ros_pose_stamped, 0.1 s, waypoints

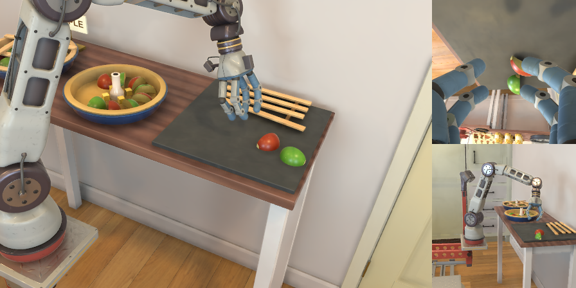R 706 -384 106, -18 -41 -90, 97 -20 -10, 40, tips 18 -28 147, 18 28 146, -18 27 146, -18 -27 146. Base. Camera -177 -669 683, 75 30 -60, 42 -91 7
pose: {position: {x: 0.7055, y: -0.3839, z: 0.1059}, orientation: {x: 0.749, y: 0.622, z: -0.203, w: 0.102}}
gripper: {position: 0.0397}
thumb: {thumb_x: 0.0182, thumb_y: -0.0279, thumb_z: 0.1466}
index: {index_x: 0.0184, index_y: 0.0278, index_z: 0.1464}
middle: {middle_x: -0.0184, middle_y: 0.0274, middle_z: 0.1463}
ring: {ring_x: -0.0184, ring_y: -0.0273, ring_z: 0.1465}
base: {forward: 0.0000, left: 0.0000, turn_left: 0.000}

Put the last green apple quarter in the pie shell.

pose: {position: {x: 0.7026, y: -0.4152, z: 0.1041}, orientation: {x: 0.760, y: 0.610, z: -0.203, w: 0.099}}
gripper: {position: 0.0389}
thumb: {thumb_x: 0.0182, thumb_y: -0.0280, thumb_z: 0.1465}
index: {index_x: 0.0184, index_y: 0.0270, index_z: 0.1464}
middle: {middle_x: -0.0184, middle_y: 0.0273, middle_z: 0.1462}
ring: {ring_x: -0.0184, ring_y: -0.0269, ring_z: 0.1465}
base: {forward: 0.0000, left: -0.0003, turn_left: 0.000}
